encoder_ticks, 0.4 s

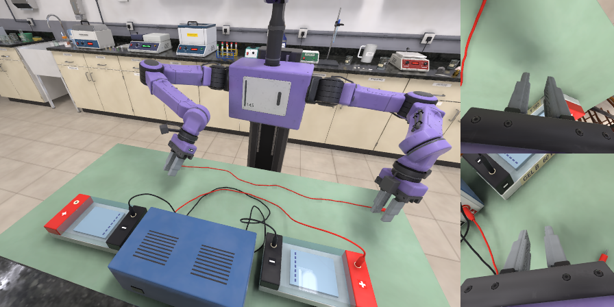R joints 107 50 67 121 -93 -100 -46, 534 -224 96, 54 -30 -79, -47 -88 1, 26. L joints 112 93 71 110 -62 -92 -13, 467 444 101, 26 -9 -96, 82 54 17, 26. Torso joints 675. Base. Camera 974 178 583, -75 -29 -59, -37 93 1
3263,2621,2809,3420,987,913,1520,26,3317,3104,2854,3305,1339,1005,1905,26,675,0,0,2048

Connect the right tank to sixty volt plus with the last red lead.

3341,2702,2710,3569,1133,687,1896,38,3297,3181,2869,3455,1302,705,1959,38,674,0,0,2048
